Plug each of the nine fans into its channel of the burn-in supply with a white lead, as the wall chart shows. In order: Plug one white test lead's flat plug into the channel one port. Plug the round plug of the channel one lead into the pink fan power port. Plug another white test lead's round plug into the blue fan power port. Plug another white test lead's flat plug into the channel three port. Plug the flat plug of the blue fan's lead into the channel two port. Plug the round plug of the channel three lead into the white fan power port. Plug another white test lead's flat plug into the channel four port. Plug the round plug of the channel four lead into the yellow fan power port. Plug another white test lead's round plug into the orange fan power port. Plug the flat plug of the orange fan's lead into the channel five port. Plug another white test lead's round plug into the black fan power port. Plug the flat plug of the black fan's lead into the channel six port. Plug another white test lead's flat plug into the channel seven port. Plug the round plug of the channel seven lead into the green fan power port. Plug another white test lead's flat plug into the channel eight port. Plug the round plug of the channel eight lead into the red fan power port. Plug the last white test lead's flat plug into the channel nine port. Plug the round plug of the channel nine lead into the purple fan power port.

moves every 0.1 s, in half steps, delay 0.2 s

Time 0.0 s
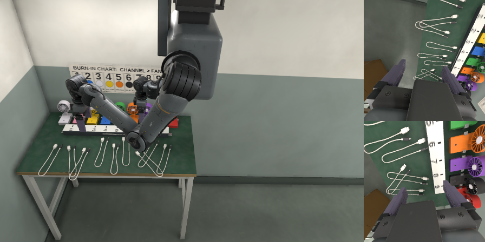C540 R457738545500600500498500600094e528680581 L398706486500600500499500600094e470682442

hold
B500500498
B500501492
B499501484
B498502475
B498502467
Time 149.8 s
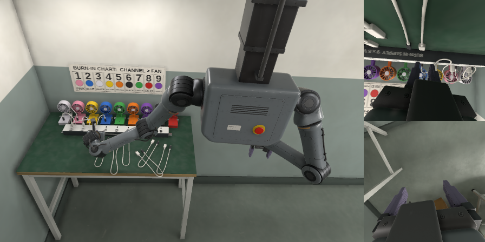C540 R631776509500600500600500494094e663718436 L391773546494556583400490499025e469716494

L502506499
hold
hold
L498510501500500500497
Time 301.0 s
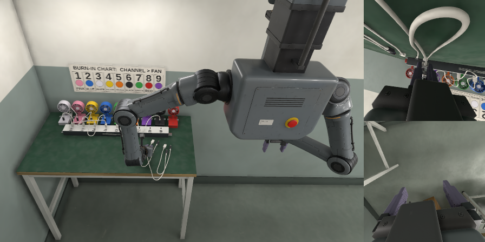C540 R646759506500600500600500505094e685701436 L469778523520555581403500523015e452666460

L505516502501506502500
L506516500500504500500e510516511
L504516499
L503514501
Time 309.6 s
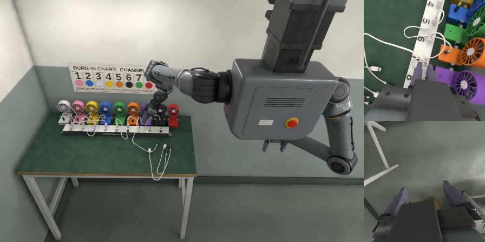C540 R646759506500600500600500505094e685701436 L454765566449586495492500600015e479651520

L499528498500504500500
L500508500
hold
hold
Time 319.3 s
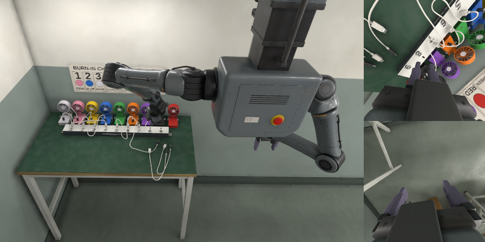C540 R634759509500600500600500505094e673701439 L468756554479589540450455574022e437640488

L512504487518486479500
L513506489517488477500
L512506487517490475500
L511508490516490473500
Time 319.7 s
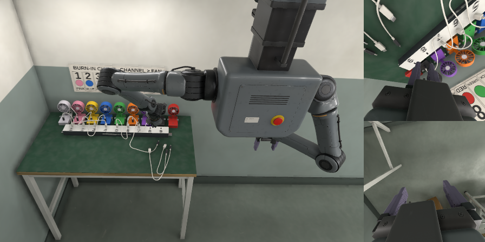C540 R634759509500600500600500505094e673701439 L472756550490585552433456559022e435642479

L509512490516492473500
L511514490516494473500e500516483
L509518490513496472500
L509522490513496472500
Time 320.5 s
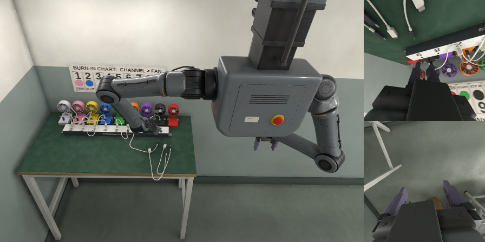C540 R634759509500600500600500505094e672701439 L477763546516569571412477542022e435649474

L512550487510494473500
L511550488507494476500
L507544489503494484500
L502526495501496491500
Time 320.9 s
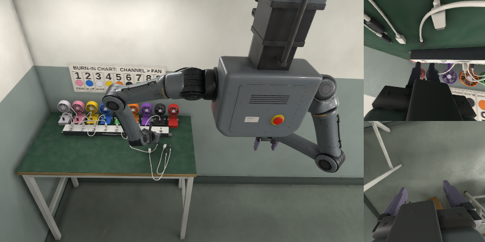C540 R634759509500600500600500505094e673701439 L479772543526558577407493537022e440661477

L502508499
hold
hold
hold
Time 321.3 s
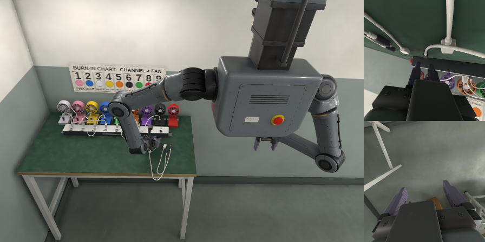C540 R634759509500600500600500505094e673701439 L480778542529554579406500534022e444669477

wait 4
L501506497500496500500
L501514497500492500500
L501518497500490500500
L501518497500488500500
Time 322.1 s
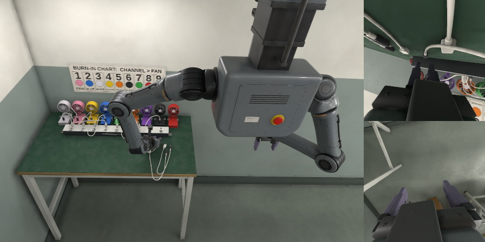C540 R634759509500600500600500505094e673701439 L480778542528554579406500533022e444669477

L499518498501488502500
L499516496501490502500
L501508497500494500500
hold
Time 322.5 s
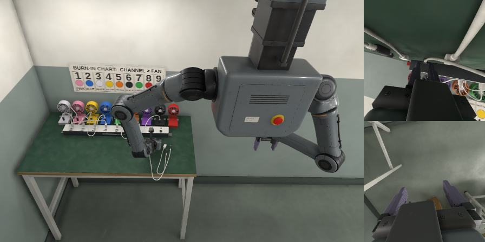C540 R634759509500600500600500505094e673701439 L480783541521554581403500525022e447674477

hold
L500500500500500500478
hold
hold
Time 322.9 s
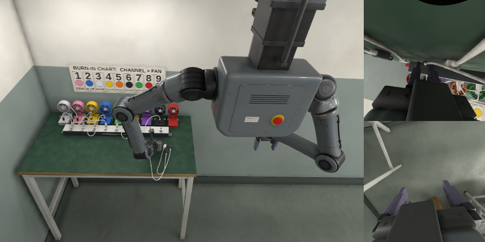C540 R634759509500600500600500505094e673701439 L480784541518554582402500522022e448675477

hold
hold
hold
hold
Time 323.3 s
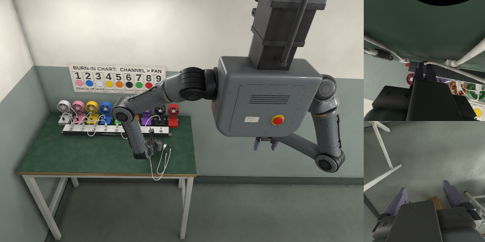C540 R634759509500600500600500505094e673701439 L480784541518554582402500522011e448675477

hold
L500480500496498501500e486476507
L499458498492496503500
L494452500486490503500
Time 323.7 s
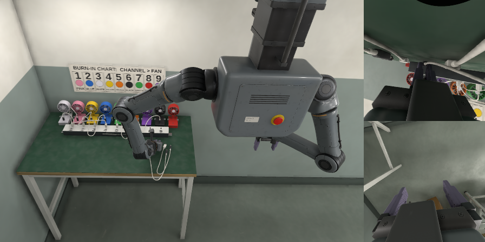C540 R634759509500600500600500505094e673701439 L481784541518555582402500522011e448675477

L493456498479484501500
L496460499478478499500
L494466502477476500500
L492472503477478500500
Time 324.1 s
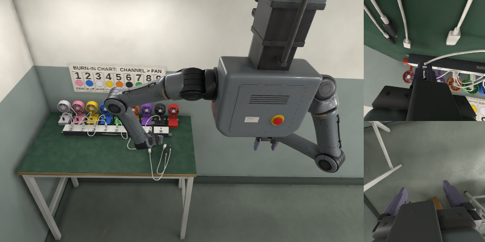C540 R634759509500600500600500505094e673701439 L479773541509565576401500512011e441663476

L489474506477478500500
L489478504476476498500
L491480503476476498500
L491482503475476500500
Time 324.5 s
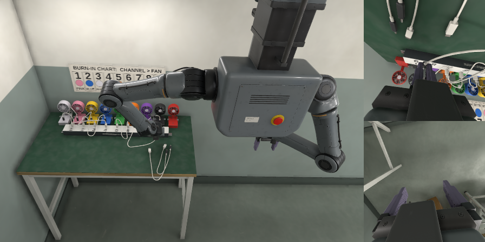C540 R634759509500600500600500505094e673701439 L477767541497577564400501494011e437654474

L489484504476476498500
L489484504479476495500
L488484502482474491500
L488484502485472488500
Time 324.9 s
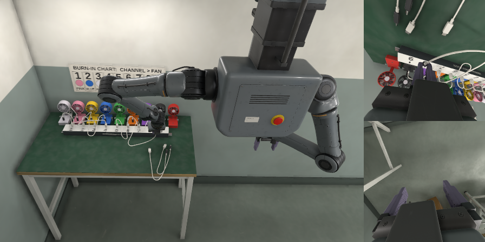C540 R634759509500600500600500505094e673701439 L475763542488587548403500475011e435649475

L487484505488472485500
L485484505488472485500
L482484504488472485500
L482486504488472485500
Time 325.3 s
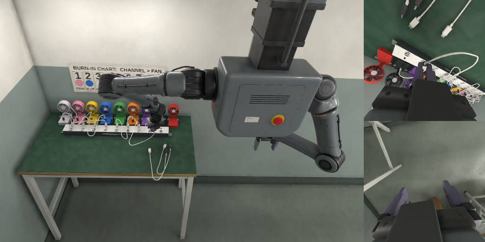C540 R634759509500600500600500505094e673701439 L472759543488593536411506455011e435646477

L482486504491472486500
L481484507491472486500
L479486507488472485500
L479486505488472485500
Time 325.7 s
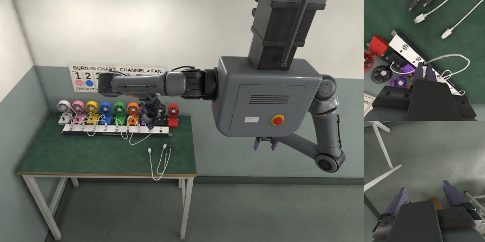C540 R634759509500600500600500505094e673701439 L468756544492596526424511436011e435644478

L479486505490472484500
L479488505490472484500
L479488505491474486500
L479488505489474487500
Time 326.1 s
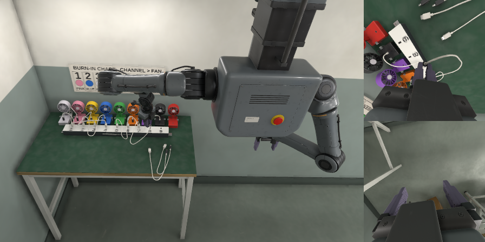C540 R634759509500600500600500505094e673701439 L463753545499598517441514420011e435643478

L477488506488472485500
L477488508490472484500
L475488509490472484500
L477490508490472484500
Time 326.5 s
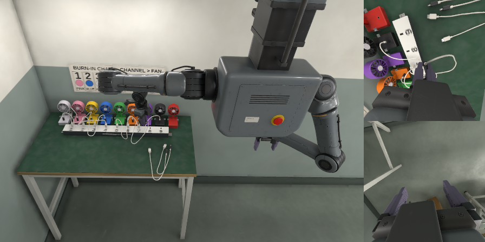C540 R634759509500600500600500505094e673701439 L459751546506599511459512410011e435642479

L479490507489472487500e503494514
L479490507489472487500
L478490510490472484500
L479494507490474484500
